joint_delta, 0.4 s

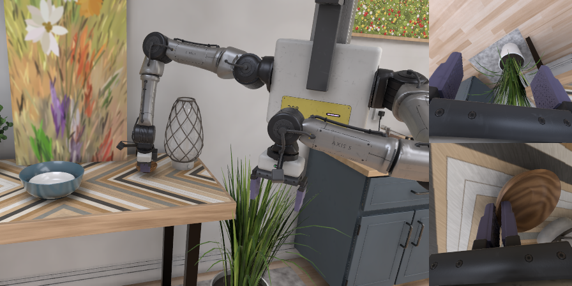R joints 17 101 -91 108 64 -37 87, 69 -631 793, -29 -17 -94, -82 -46 34, 7. L joints 75 18 -82 106 77 -97 86, 449 2 998, 0 0 -100, 0 -100 0, 94. Torso joints 371. Base. Camera 1214 171 1367, -87 -38 -31, -43 90 8

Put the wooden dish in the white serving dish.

R539584551552577431384493 L501500501500501499500500 T499 B500500500
